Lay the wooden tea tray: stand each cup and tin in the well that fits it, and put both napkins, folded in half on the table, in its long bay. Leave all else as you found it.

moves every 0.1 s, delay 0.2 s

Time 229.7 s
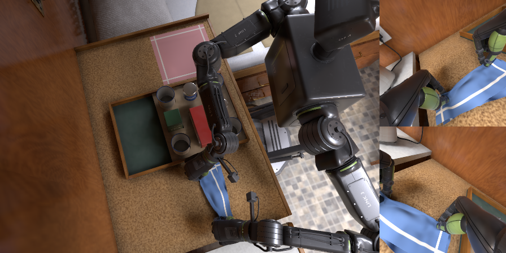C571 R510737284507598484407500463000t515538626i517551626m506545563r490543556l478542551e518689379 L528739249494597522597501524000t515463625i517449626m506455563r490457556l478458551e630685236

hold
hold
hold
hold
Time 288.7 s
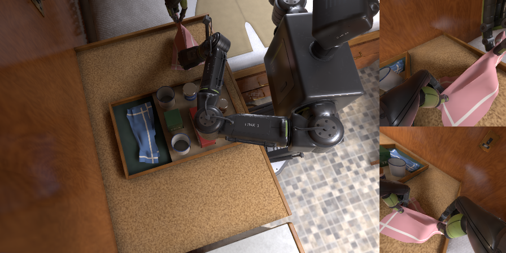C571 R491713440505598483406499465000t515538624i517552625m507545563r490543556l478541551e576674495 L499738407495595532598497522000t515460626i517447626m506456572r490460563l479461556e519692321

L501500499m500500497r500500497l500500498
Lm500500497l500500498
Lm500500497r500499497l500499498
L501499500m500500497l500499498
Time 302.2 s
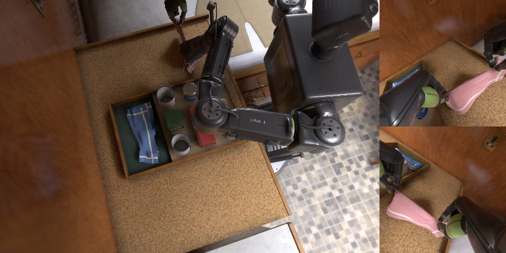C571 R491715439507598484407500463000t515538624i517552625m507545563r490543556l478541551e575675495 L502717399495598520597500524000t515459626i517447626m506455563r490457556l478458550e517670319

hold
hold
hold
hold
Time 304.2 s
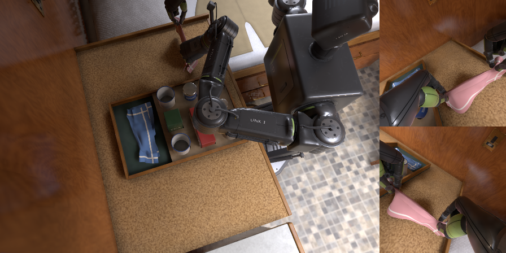C571 R491715439507598484407500463000t515538624i517552625m507545563r490543556l478541551e575675495 L502717399495598520597500524000t515459626i517447626m506455563r490457556l478458550e517670319

hold
hold
hold
hold
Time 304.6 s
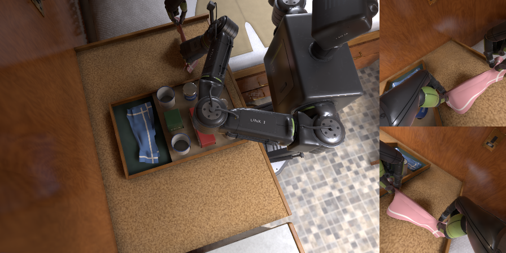C571 R491715439507598484407500463000t515538624i517552625m507545563r490543556l478541551e575675495 L502717399495598520597500524000t515459626i517447626m506455563r490457556l478458550e517670319

hold
hold
hold
hold
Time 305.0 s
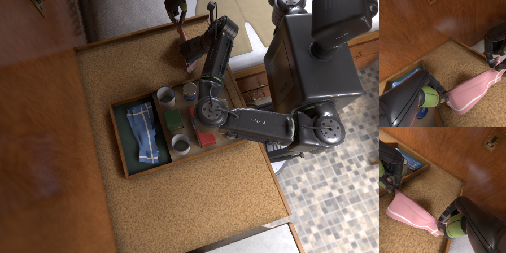C571 R491715439507598484407500463000t515538624i517552625m507545563r490543556l478541551e575675495 L502717399495598520597500524000t515459626i517447626m506455563r490457556l478458550e517670319

hold
hold
hold
hold
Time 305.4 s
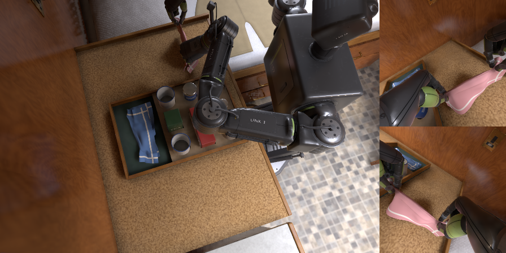C571 R491715439507598484407500463000t515538624i517552625m507545563r490543556l478541551e575675495 L502717399495598520597500524000t515459626i517447626m506455563r490457556l478458550e517670319

hold
hold
hold
hold
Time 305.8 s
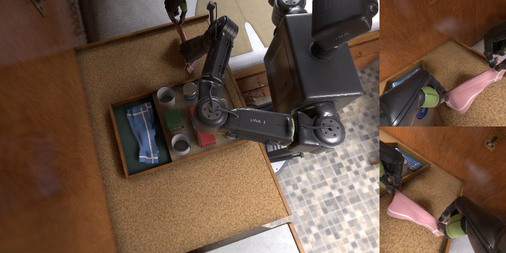C571 R491715439507598484407500463000t515538624i517552625m507545563r490543556l478541551e575675495 L502717399495598520597500524000t515459626i517447626m506455563r490457556l478458550e517670319

hold
hold
hold
hold
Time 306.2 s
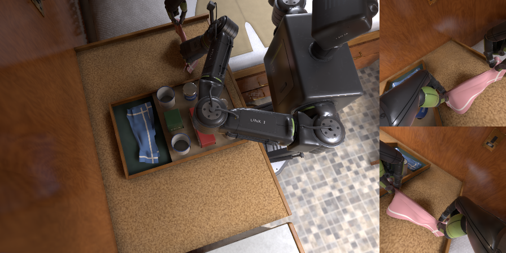C571 R491715439507598484407500463000t515538624i517552625m507545563r490543556l478541551e575675495 L502717399495598520597500524000t515459626i517447626m506455563r490457556l478458550e517670319

hold
hold
hold
hold
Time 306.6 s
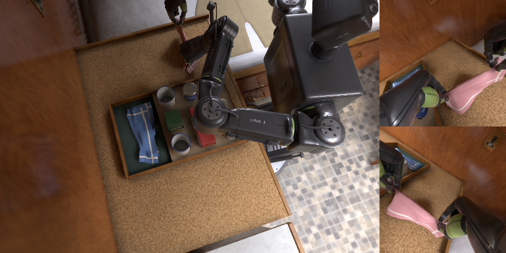C571 R491715439507598484407500463000t515538624i517552625m507545563r490543556l478541551e575675495 L502717399495598520597500524000t515459626i517447626m506455563r490457556l478458550e517670319

hold
hold
hold
hold
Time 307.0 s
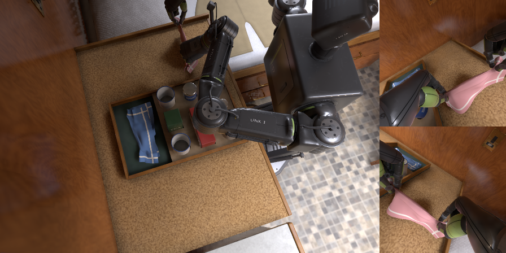C571 R491715439507598484407500463000t515538624i517552625m507545563r490543556l478541551e575675495 L502717399495598520597500524000t515459626i517447626m506455563r490457556l478458550e517670319

hold
hold
hold
hold
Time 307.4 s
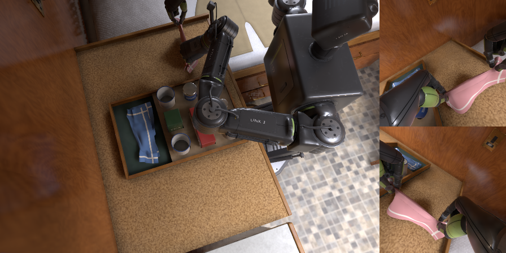C571 R491715439507598484407500463000t515538624i517552625m507545563r490543556l478541551e575675495 L502717399495598520597500524000t515459626i517447626m506455563r490457556l478458550e517670319

hold
R492505496 L493506497
R482511493 L483512494
R469513489e469503494 L469513490
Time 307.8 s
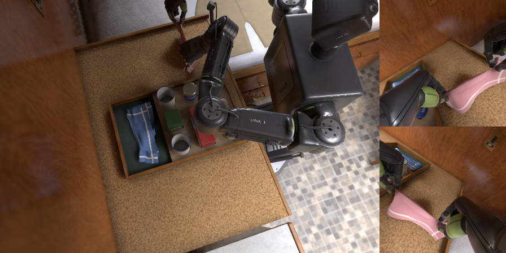C571 R489716438506598484407500463000t515538624i517552625m507545563r490543556l478541551e573675494 L501718398495598520597500524000t515459626i517447626m506455563r490457556l478458550e517671318

R459513487501500501500e461504490 L459512488
R456516485t501508498i501493498 L456517486
R458521485t501510497i502491497 L458521486
R466525488t501512496i502489496 L466525488e500524494
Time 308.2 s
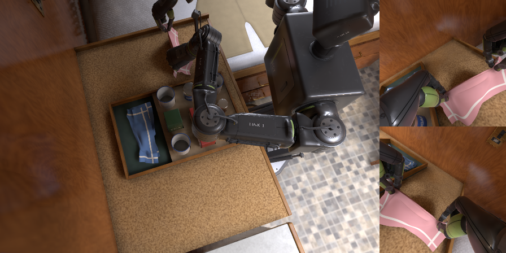C571 R473722433507598484407500463000t515538624i517552625m507545563r490543556l478541551e557678490 L485725393496598520597499524000t515459626i517447626m506455563r490457556l478458550e516674313

R475527491500500501500t501515495i502487495 L474527491e502529496
R484526495t501516494i502486494 L483525494
R490520497t502518493i503484493 L490519496
R497512498t502519493 L497513498
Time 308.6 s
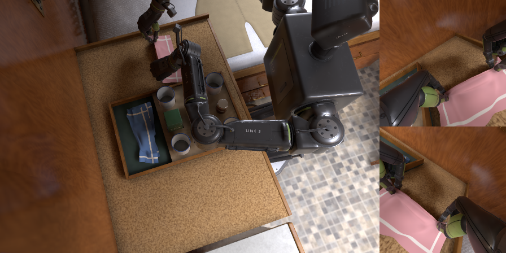C571 R460734429507598484407500463000t515537624i517551625m507545563r490543556l478541551e546682484 L472736389496598520597499524000t515459626i517447626m506455563r490457556l478458550e516684310

Rt501513496i502489496
R501499499t501508498i501494498 L501500499
hold
Rt501509497i501493497
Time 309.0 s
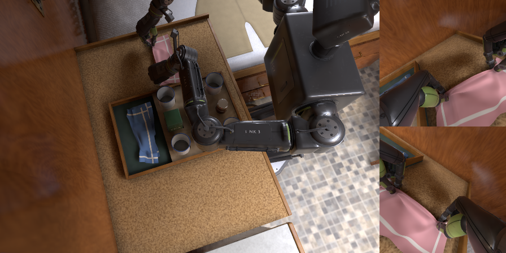C571 R459737429506599484407500463000t515537625i517551625m507545563r490543556l478541551e545684483 L471739389495598520597500524000t515459626i517447626m506455563r490457556l478458550e517686310

hold
hold
hold
hold
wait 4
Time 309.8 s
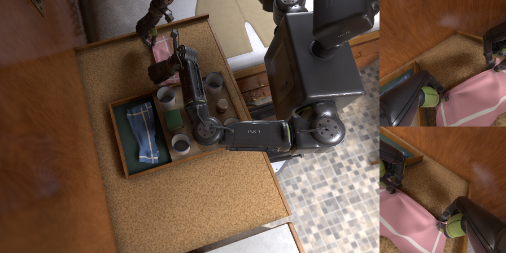C571 R459737429506599484407500463000t515537624i517551625m507545563r490543556l478541551e545684483 L471739389496598520597500524000t515459626i517447626m506455563r490457556l478458550e517686310

hold
hold
hold
hold
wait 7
